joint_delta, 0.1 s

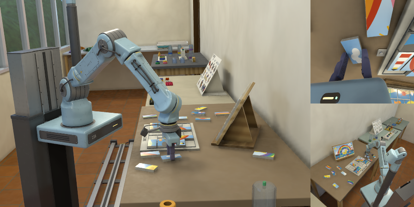R joints 24 52 11 86 -25 50 -59, 623 -171 20, 0 0 -100, -62 79 0, 34. Torso joints 541. Base. Camera 1148 -1311 532, -44 86 -25, 90 44 -4

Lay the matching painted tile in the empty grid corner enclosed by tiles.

R501490501499499513494490 B500500500
